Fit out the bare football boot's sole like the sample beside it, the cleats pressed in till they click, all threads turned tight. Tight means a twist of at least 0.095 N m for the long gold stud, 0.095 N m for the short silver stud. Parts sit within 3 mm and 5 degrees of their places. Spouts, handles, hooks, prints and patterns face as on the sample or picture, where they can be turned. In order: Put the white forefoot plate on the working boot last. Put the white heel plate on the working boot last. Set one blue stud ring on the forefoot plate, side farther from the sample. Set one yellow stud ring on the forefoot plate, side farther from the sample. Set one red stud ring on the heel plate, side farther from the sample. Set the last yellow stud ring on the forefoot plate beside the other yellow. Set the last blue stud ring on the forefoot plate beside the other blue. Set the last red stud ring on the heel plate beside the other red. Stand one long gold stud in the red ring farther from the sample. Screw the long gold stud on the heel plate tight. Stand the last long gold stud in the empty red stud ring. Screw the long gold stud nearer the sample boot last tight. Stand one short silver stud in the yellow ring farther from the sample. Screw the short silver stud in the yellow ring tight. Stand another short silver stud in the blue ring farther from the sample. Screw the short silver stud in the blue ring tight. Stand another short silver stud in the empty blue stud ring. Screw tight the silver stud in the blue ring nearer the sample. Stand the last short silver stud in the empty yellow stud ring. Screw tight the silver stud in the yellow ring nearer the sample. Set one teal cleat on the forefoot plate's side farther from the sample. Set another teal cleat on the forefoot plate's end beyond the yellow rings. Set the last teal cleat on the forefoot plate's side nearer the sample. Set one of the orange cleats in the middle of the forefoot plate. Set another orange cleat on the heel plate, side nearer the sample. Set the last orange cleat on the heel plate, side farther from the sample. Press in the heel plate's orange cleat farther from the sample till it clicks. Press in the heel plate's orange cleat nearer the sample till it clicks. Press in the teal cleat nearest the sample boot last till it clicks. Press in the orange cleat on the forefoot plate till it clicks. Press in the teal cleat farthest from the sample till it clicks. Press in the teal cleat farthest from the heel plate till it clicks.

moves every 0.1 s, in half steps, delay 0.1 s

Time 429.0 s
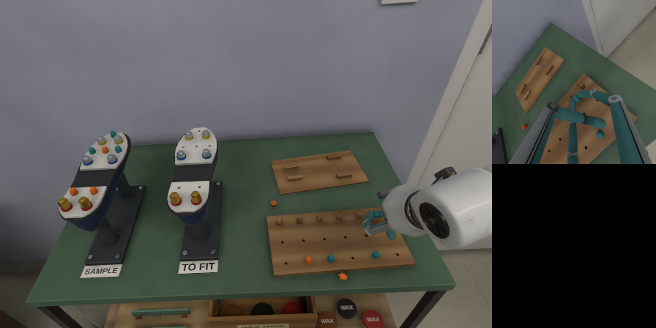C542 R561636350503579562526559424040t500553654i512508701m489503699e599612233

R429470520497468460500
R429472520497468460500
R427472519497468460500
R427472519495468460500
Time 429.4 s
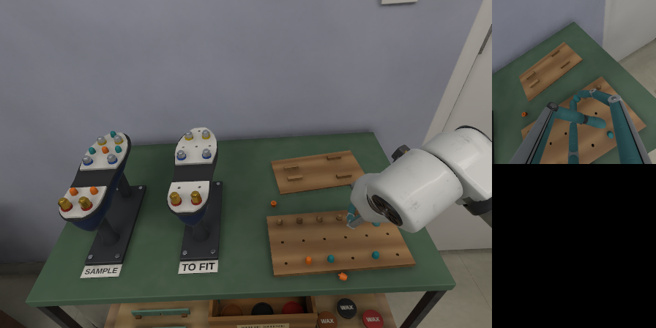C542 R551631353510578562551549430040t500553654i512508701m489504700e602602248

R427472519493468458500
R427472519493468458500
R429474520493468460500
R429474520493468460500
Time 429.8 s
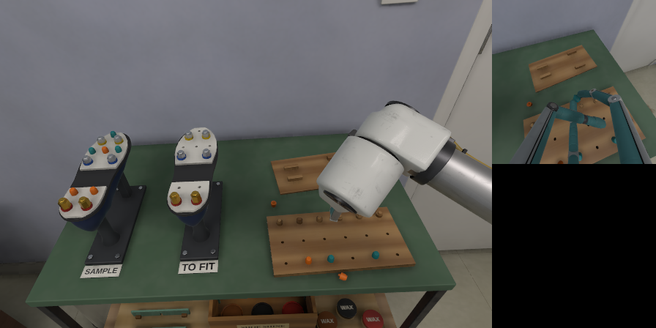C542 R540627357516577562572533439040t500553654i512508701m489504700e601588266

R429472520491468460500e458418605
R427472519491468460500
R427472519489470460500
R427472517489470460500
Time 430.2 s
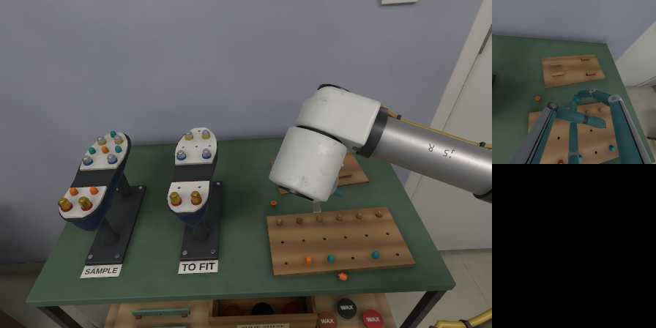C542 R529623360523575562587512453040t500553654i512508701m489504700e595574284

R427474519489470460500
R429474520489470460500
R429474520487470460500e419436579
R429474518487470460500e413436571
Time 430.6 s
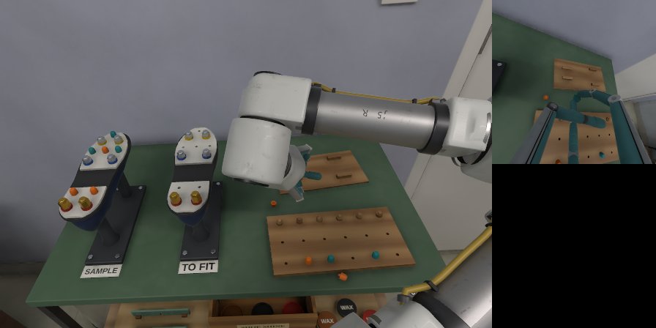C542 R520620364528574561594492466040t500553654i512508701m489504700e584562301

R427472517485472459500
R429472520485472459500
R429474520483472459500
R429474520483472459500
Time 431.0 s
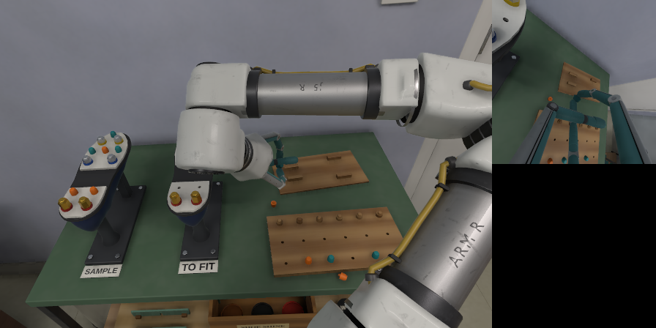C542 R508615367536571561593466485040t500553654i512508701m489504700e569551312

R427474519483472459500
R427474519483472459500
R427474519483472459500e407460533
R429474520481472459500e401444515
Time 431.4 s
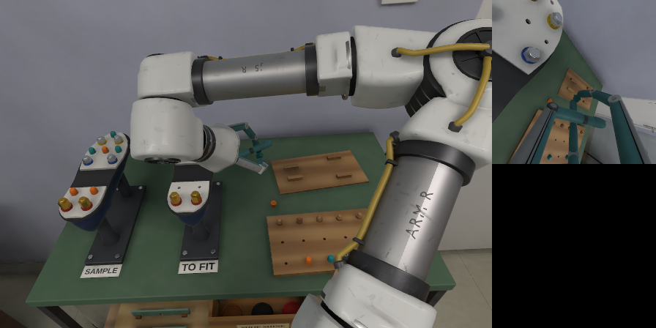C542 R497611371542568560584446503040t500553654i512508701m489504700e553544321

R429474518481472461500e402446509
R429474518479474461500
R429476520479474461500
R429478520479474461500
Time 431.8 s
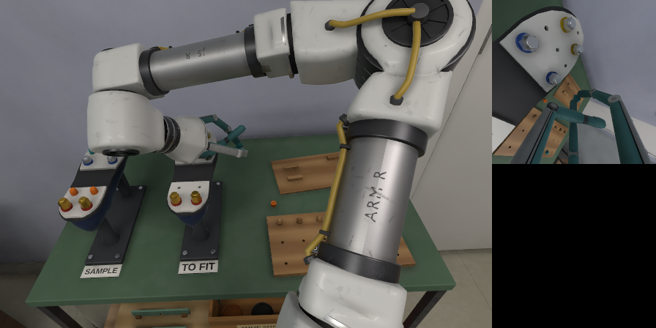C542 R487607374548564560568430521040t500553654i512508701m489504700e537536324

R429482520479476461500
R433488518481478463500e408482507
R443504514485482471500e416478497
R460516511491488482500e438484496
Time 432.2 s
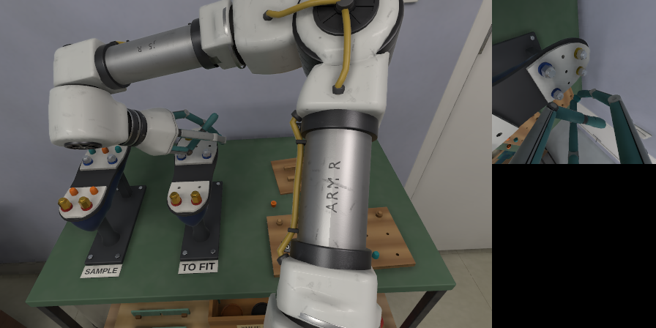C542 R476604378553561559548421538040t500553654i512508701m489504700e522533326

R476516505e464498503
hold
R496504500
hold
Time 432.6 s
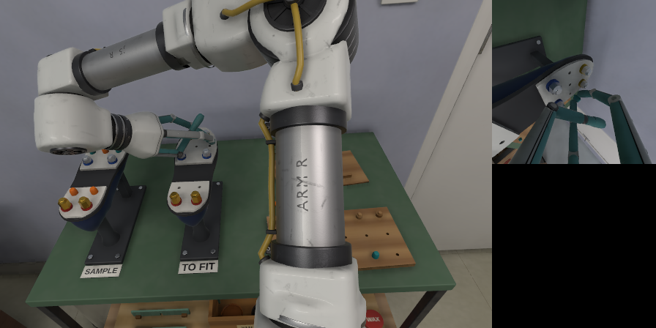C542 R471607379555559559540419543040t500553654i512508701m489504700e513531326

hold
R498498498498500500500
hold
R496498496496502496500
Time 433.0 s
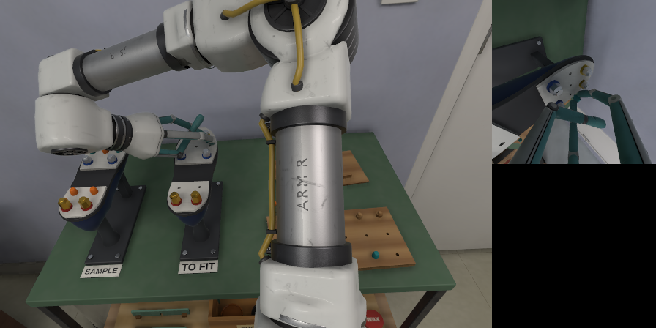C542 R471607379555559559540419544040t500553654i512508701m489504700e513531326

R496498496492506492500
R494500496488508488500
R494500498488510486500
hold
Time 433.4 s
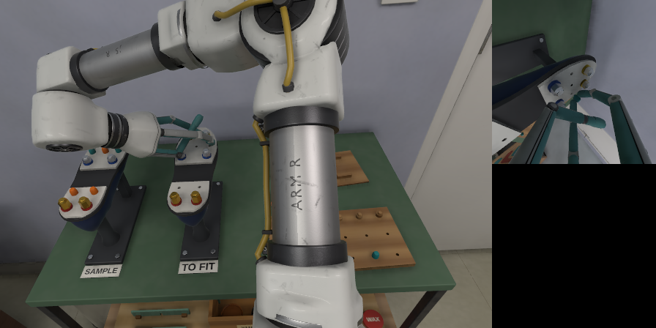C542 R471607379559559555538420546040t500553654i512508701m489504700e511531326

R496498496496504494500
hold
hold
hold
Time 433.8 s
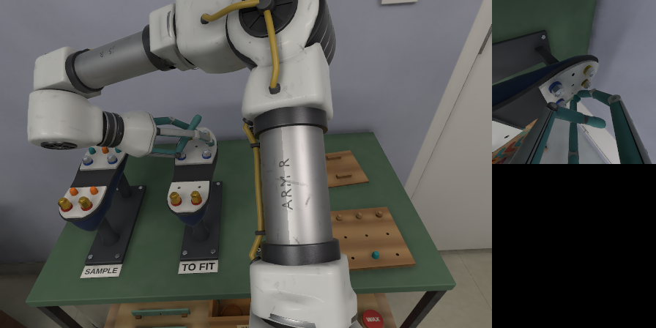C542 R471607378563558552536420547040t500553654i512508701m489504700e508532327

hold
R500500500
R500502500
R500504500
R498506500
R498508498
R498510498
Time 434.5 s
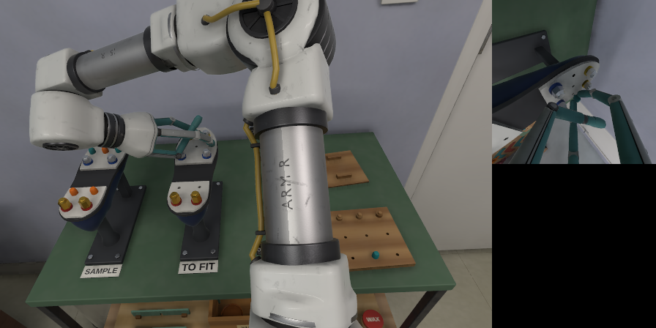C542 R471608379563558552536420547040t500553654i512508701m489504700e508533328

R498508498
hold
hold
hold
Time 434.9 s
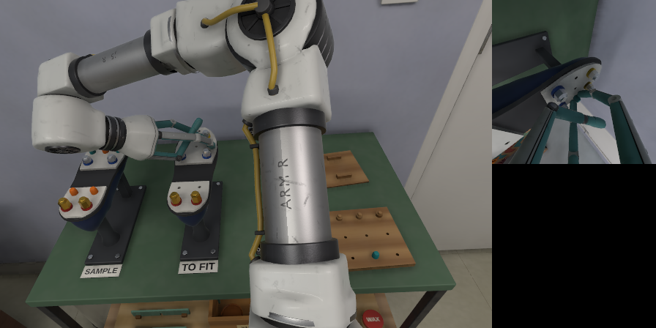C542 R471609379563558552536420547040t500553654i512508701m489504700e507533328

hold
Ri503501500m498501500
Ri502501499
Ri502501499m498501499
Ri503501500m498501499
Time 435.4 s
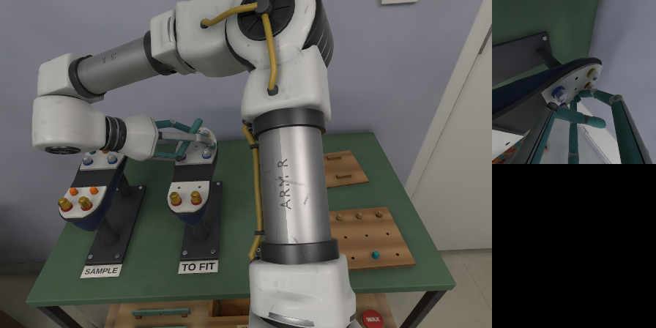C542 R471610379563558552536420547043t500553654i513510700m488506700e507533328

Ri503501501m497502500
Ri502501500m497503500
Ri501500499m497503500
Ri501500499
hold
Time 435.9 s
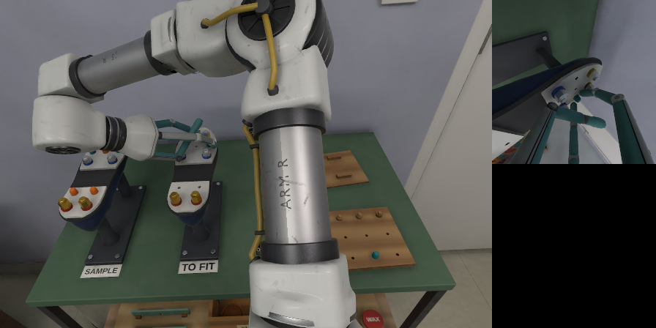C542 R471610379563558552536420547048t500553654i516511700m484509700e507533328

Ri501500500
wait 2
R498490498
R498480498
R498468498
R498464498
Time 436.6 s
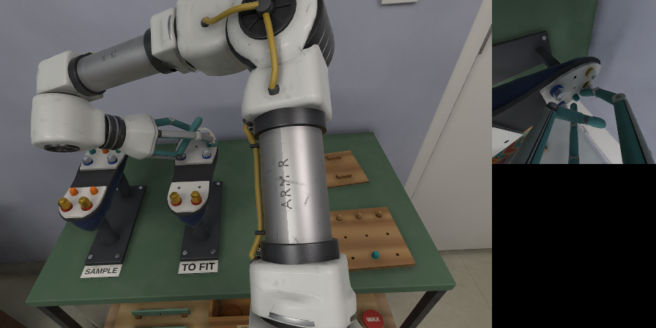C542 R471608379563558552536420548049t500553654i517510700m483509700e508533328

R498470498
hold
hold
hold
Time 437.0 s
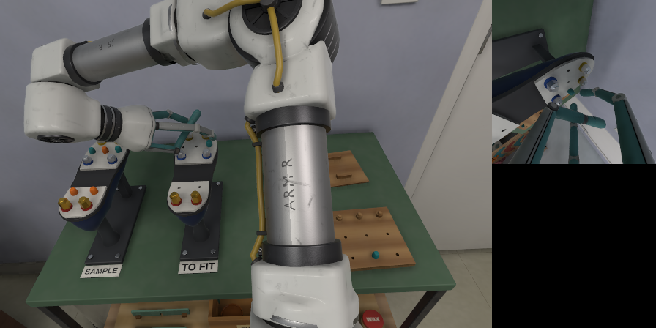C542 R471604379563559552536420548049t500553654i517510700m483509700e508531327

hold
R506480492496498502500t500438544i497498500m503499500
R517464485492496504500t500434544i498498500m502499500
R543464465482492505500
R568478448474486509500t500481506
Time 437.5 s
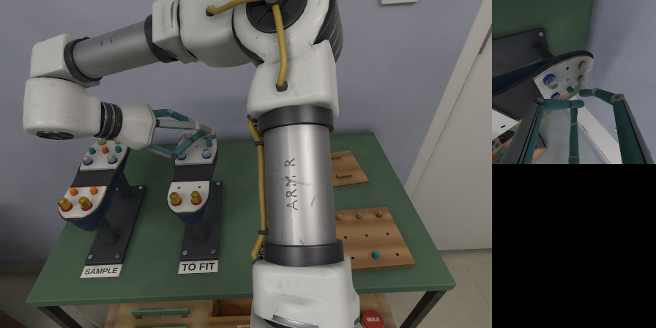C542 R472602378562560551536421549012t500501694i515509700m485509700e510530326

R588502435464482511500t500493502e641506473
R599516429459478515500
R603524426459478515500
R601530425459476515500
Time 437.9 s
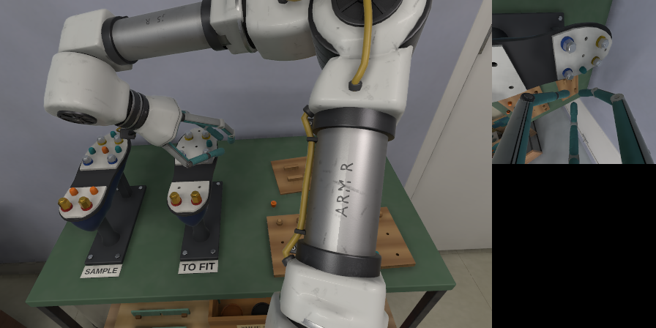C542 R484602369554571545535432565022t500483700i515509700m485508700e530530321

R599536425461476517500
R597542427461474517500
R597546429461474519500e650582437
R594552431463474519500
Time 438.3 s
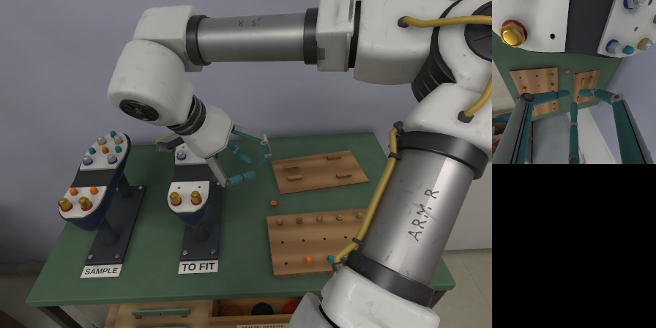C542 R499608357541584535530451582022t500483700i515509700m485508700e556539314

R592558433463472519500
R590562433465472521500
R590566435467470521500
R588568437469470523500
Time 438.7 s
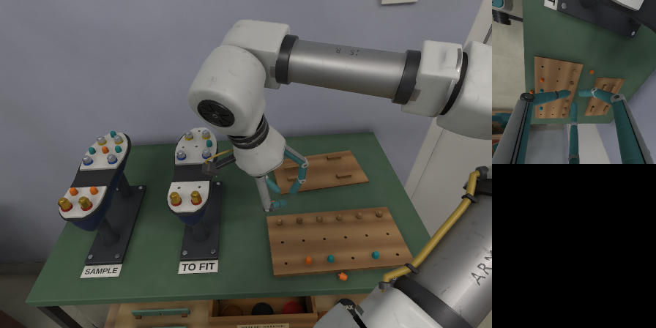C542 R514618346526594523521472594022t500483700i515509700m485508700e579554302

R586572437469470523500
R584576441471470525500
R576580447473470523500
R562580456477474521500
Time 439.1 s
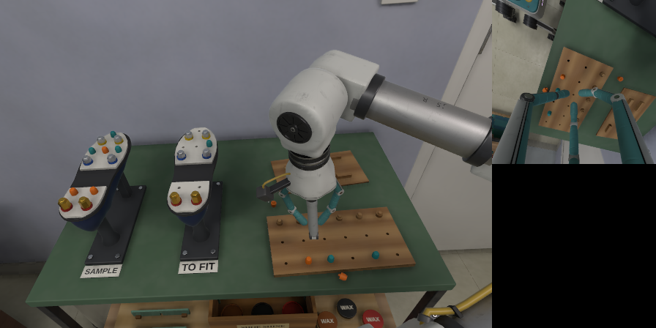C542 R527630335511599509507490599022t500483700i515509700m485508700e595574285

R541574469486482514500
R521562483492490508500
R506540492
hold
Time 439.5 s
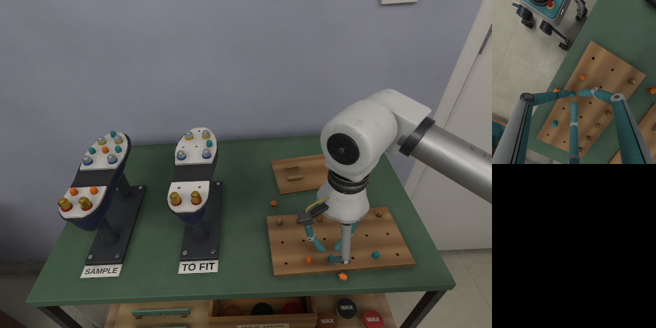C542 R535642329500600500496500600022t500483700i515509700m485508700e600587272

hold
hold
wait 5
Rt500505500i495497500m505497500
hold
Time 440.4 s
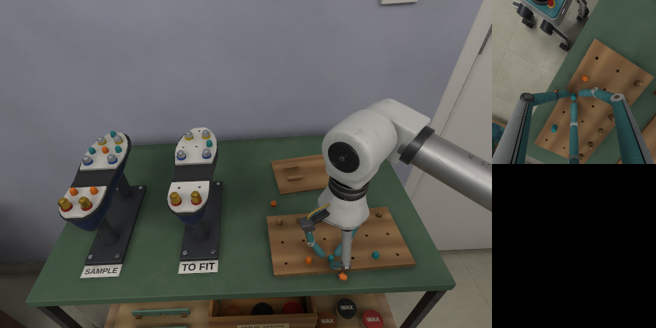C542 R535645329500600499495501600022t500483700i515509700m485508700e601588271

Rt500505500i495497500m505497500
Rt500505500i495497500m505497500
Rt500501500i494497500m501500500
Rt500504499i495497498m505497498
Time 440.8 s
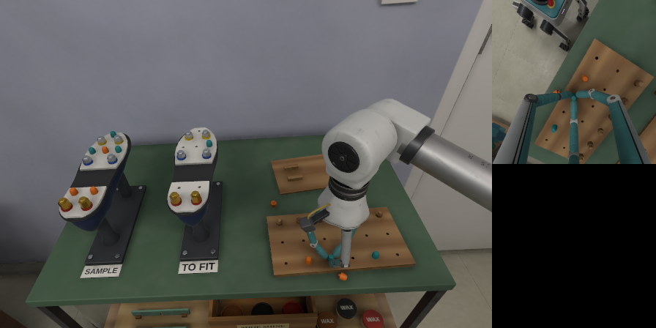C542 R535645329500600499495501600011t500488700i510505701m490506701e601588271

R498498500t500508497i490494495m511494495
Rt500509496
hold
Rt500508497m510494496
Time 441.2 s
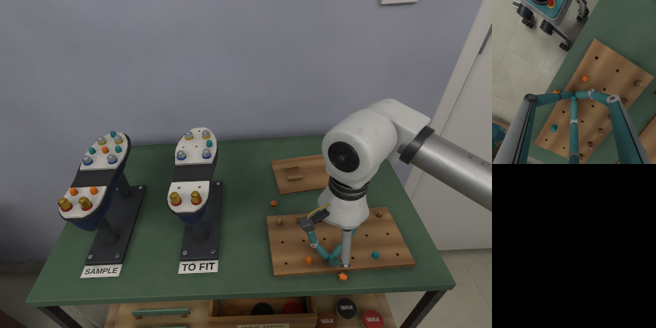C542 R535645329500600499495501600009t500489699i509505700m491506700e601587271

Ri490494496
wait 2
R492476504
R484452511
R463430531
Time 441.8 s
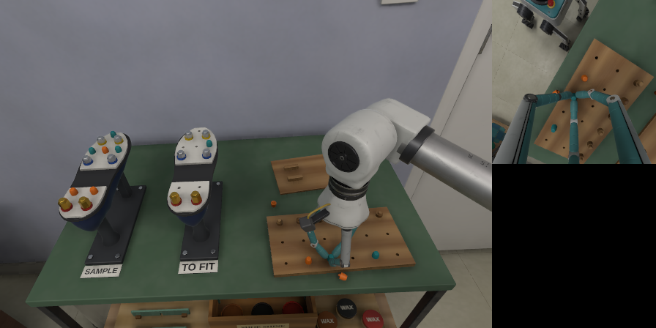C542 R535645329500600499495501600009t500489699i509505700m491505700e600587272

R444420548
R426416565e455414594
R415416577e444404600
R409416581
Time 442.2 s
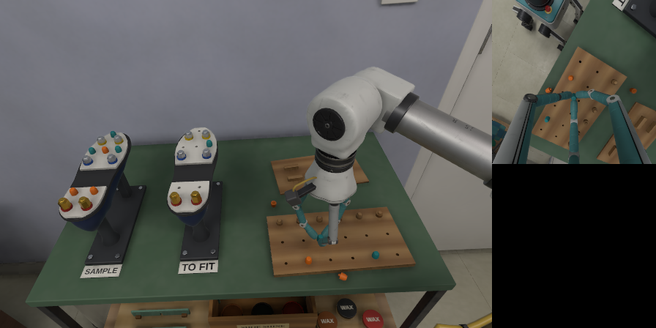C542 R528634335500600499495501600009t500489699i509505700m491506700e596579283

R409418583
R407422583
R407424585
R405426585
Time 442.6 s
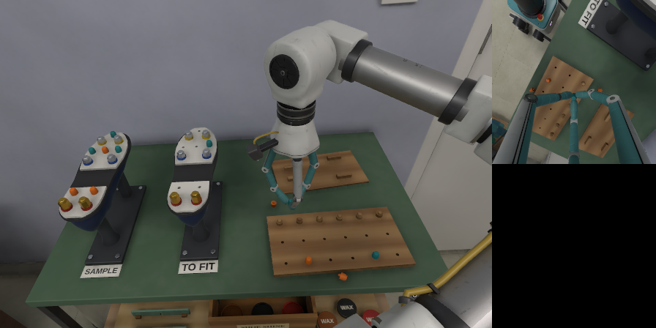C542 R514621349500600499495501600009t500489699i509505700m491506700e585564299

R403432587e407444581
R401438589e401448577
R399444591e397454572
R397450592e389462572
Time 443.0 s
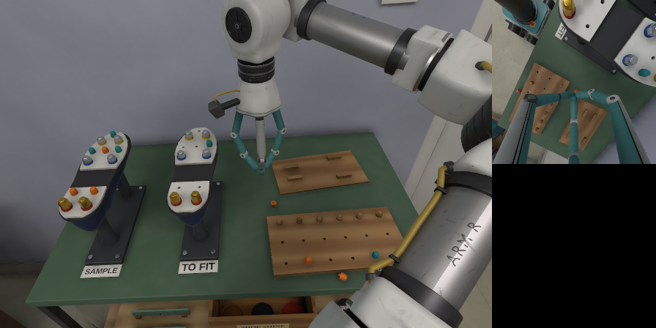C542 R499610363500600499495501600009t500489699i509505700m491506700e570554313

R397456592i489493495m511492495
R397458594t500508497i488493494m512492494
R397460594t500510497i487492494m513491494
R399468591i486492494m514491494
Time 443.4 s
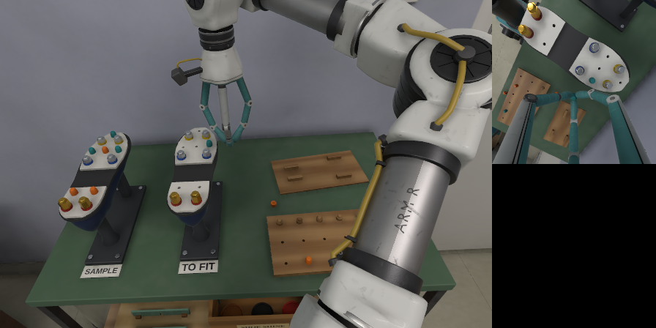C542 R483603378500600499495501600009t500489699i509505699m491505699e551548325

R405478585
R426496565
R448514544i487492494
R473518523
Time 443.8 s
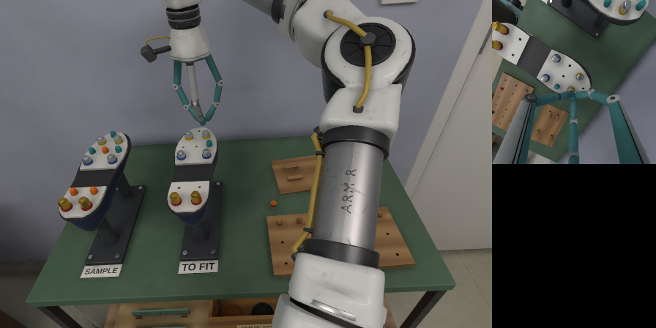C542 R468599393500600499495501600008t500489699i509505699m491505699e531547334

hold
hold
hold
hold
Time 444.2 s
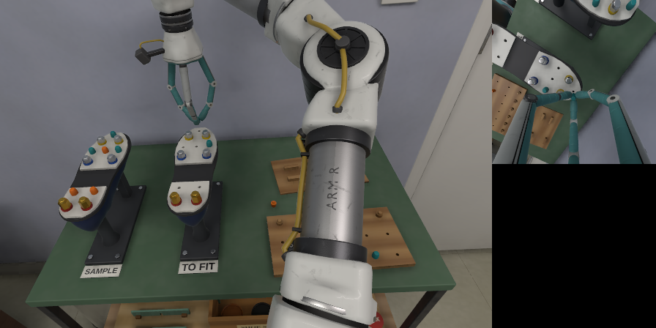C542 R465601396500600499495501600008t500489699i509505699m491505699e528548336

hold
hold
R498498496
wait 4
R498502496
R498508496
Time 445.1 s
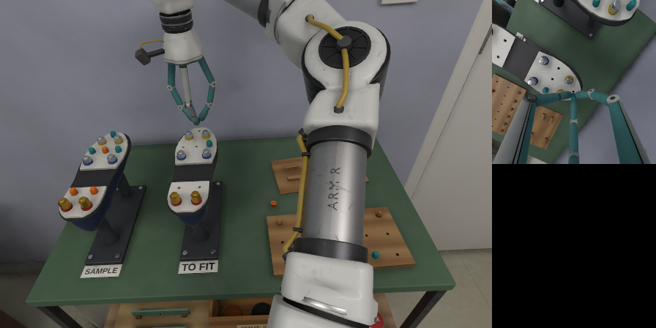C542 R465601396500600500495500600008t500489699i509505699m491505699e528548336

R498512496
R498514496
R498512496
R498512498
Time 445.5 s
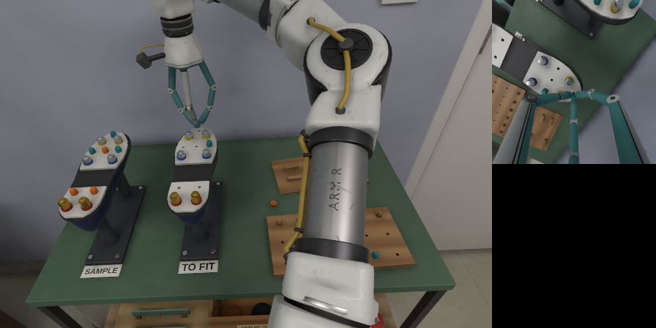C542 R465604396500600500495500600008t500489699i509505699m491505699e529549336

R498512498
R498514498t500511496i487491494e500506502
R498514498
R498512498
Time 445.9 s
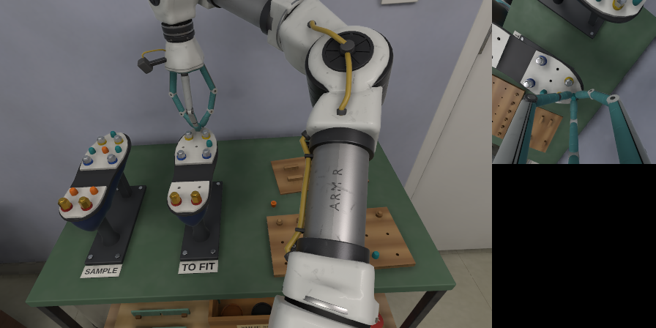C542 R465606396500600499495501600008t500489699i509504699m491505699e529550336

hold
hold
hold
Rt500510497i488491495m513492495
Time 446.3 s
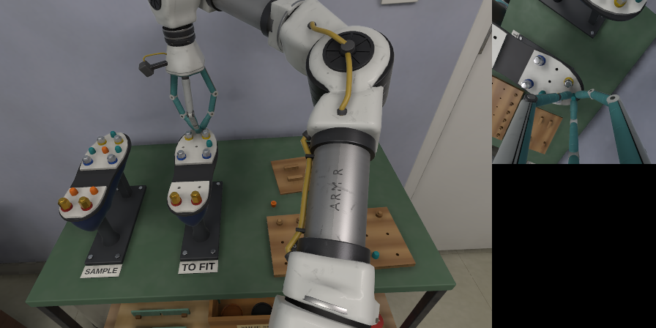C542 R465607396500600500495500600008t500489699i509504699m491505699e530550336

Rt500505499i494496498m506496498
Rt500499500i500501500m499500500
Ri501501500
Rt500499500i501501500m499501500
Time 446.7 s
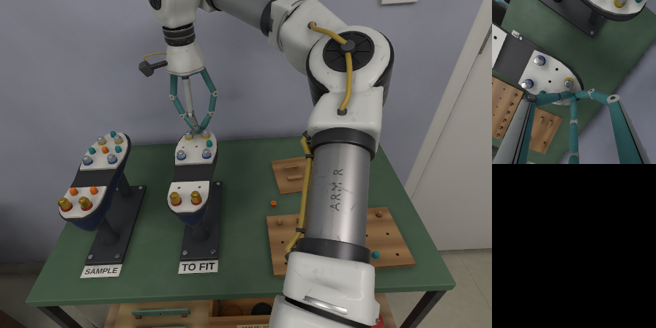C542 R465607396500600500495500600011t500487699i510505700m489505700e530550336

Rt500498500i502501500m499501500
Rt500497500i503501500m497502500
Rt500497500i503501500
Ri503502500m497502500
Rt500499500
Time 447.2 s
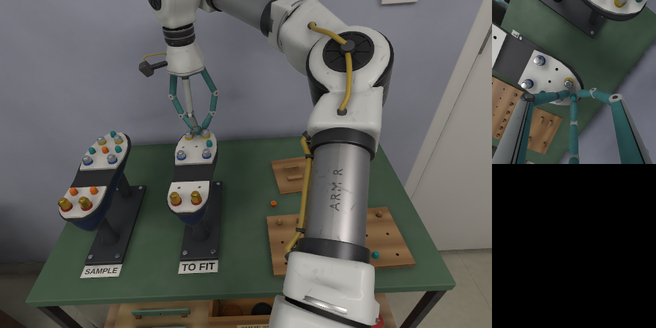C542 R465607396500600499495501600019t500484699i514507700m486508700e530550336

hold
R502484494500502500500
R506464490
R529450475500506500500
R556446456500510500500
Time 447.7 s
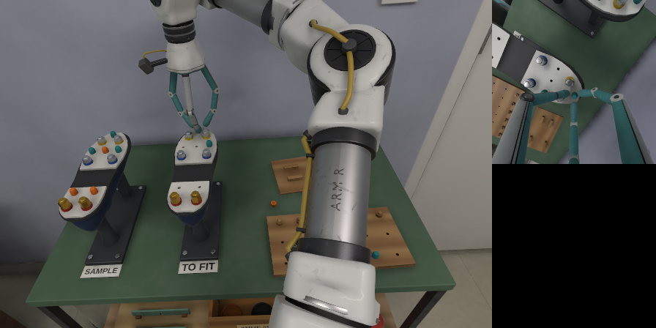C542 R466605395500600499496501600022t500483699i515508700m485508700e530550335

R584456437500514500500
R605470426500516500500e610488444
R613488418500516500500
R615504416500518498500
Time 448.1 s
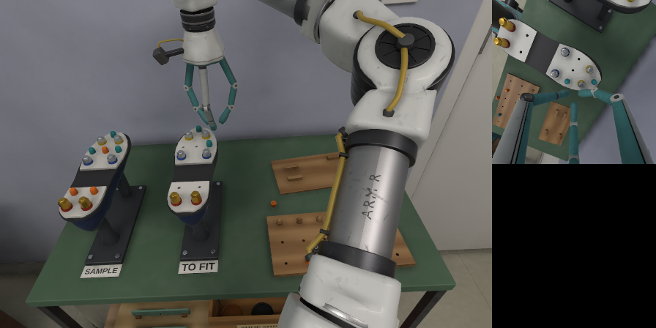C542 R479598386500600500503500600022t500483699i515508700m485508700e542546329

R613520416500518498500
R611534420498518498500
R607546420498516500500
R605552422498516500500e607550426
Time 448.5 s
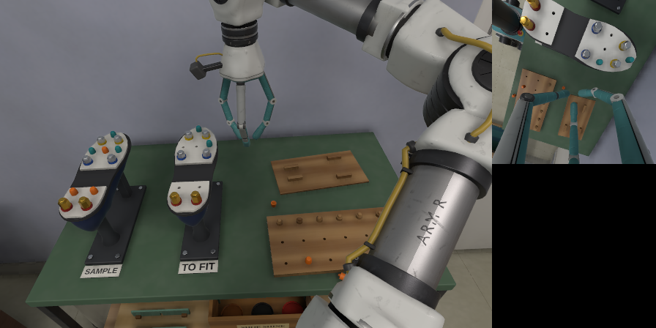C542 R497602373500600500513500599022t500483699i515508700m485508700e561549318

R605556422500516500500e601552419
R605556422500518500500e595554413
R605558422498518500500
R605558424498518500500
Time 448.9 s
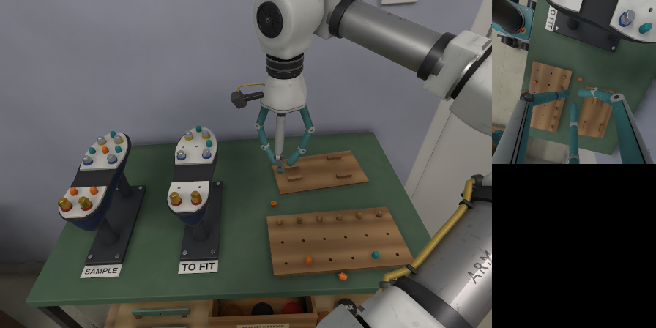C542 R514611361500600501522499598022t500483699i515508700m485508700e578556305

R603560424498518498500
R603560424500518498500
R603558422500516498500
R605558422498516500500
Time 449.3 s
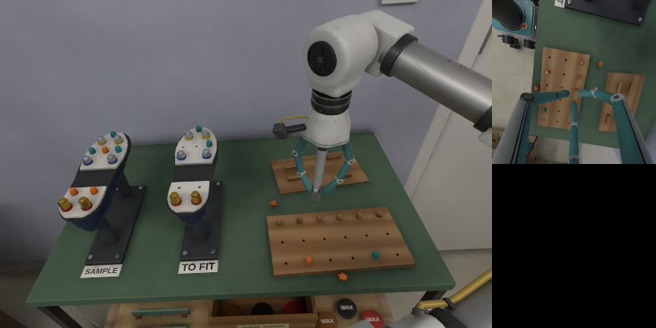C542 R531621349500600501532500595022t500483699i515508700m485508700e591568290

R605560424498516500500
R603562424498518500500
R595568429500518498500
R582574437500516498500
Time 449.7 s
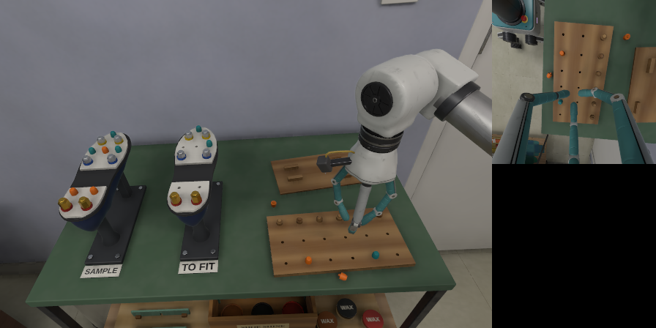C542 R548631337499600500540500592022t500483699i515508700m485508700e600584272

R560574454500512498500
R535566471
R514548486
hold
